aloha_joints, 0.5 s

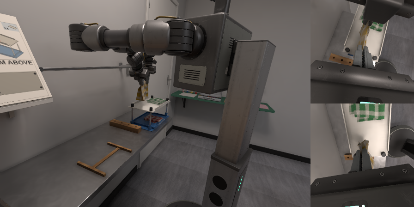R joints 112 -2 -115 93 -71 12 67, 531 -38 327, 15 -12 -98, -89 -44 -8, 4. L joints 88 33 -90 126 -54 -24 108, 493 42 329, 35 -56 -75, -89 -44 -9, 4. Torso joints 875. Base. Camera -271 707 487, 66 -70 -28, -71 -70 7
[1.532, 0.570, -1.568, 2.192, -0.938, -0.423, 1.891, 0.03, 1.953, -0.036, -2.001, 1.621, -1.242, 0.217, 1.172, 0.03, 0.875, 0.000, 0.000, 0.000]

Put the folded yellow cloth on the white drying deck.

[1.502, 0.538, -1.573, 2.123, -0.903, -0.451, 1.725, 0.03, 1.936, 0.010, -2.010, 1.667, -1.222, 0.105, 1.253, 0.03, 0.875, 0.000, 0.000, -0.001]
